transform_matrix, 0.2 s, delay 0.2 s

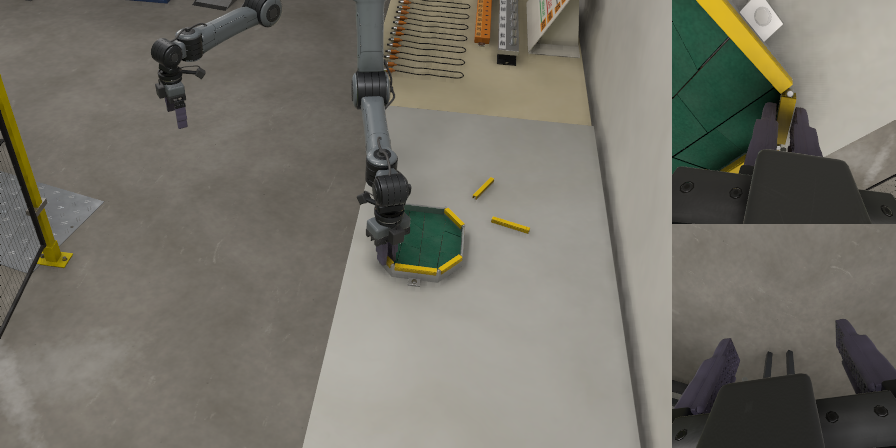R 491 -101 59, 0 0 -100, 0 -100 0, 94. L 228 704 41, -1 0 -100, 100 4 -1, 16. Base. Camera 950 1812 1301, -35 -67 -66, -89 46 1
right matrix: 1.000 0.000 0.000 0.491 0.000 -1.000 0.000 -0.101 0.000 0.000 -1.000 0.059; gripper: 0.094
left matrix: -0.044 0.999 -0.006 0.228 0.999 0.044 0.003 0.704 0.003 -0.006 -1.000 0.041; gripper: 0.016
base: 0.000 0.000 0.000

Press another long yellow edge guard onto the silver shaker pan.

left matrix: -0.044 0.999 -0.005 0.226 0.999 0.044 0.003 0.704 0.003 -0.005 -1.000 0.052; gripper: 0.029
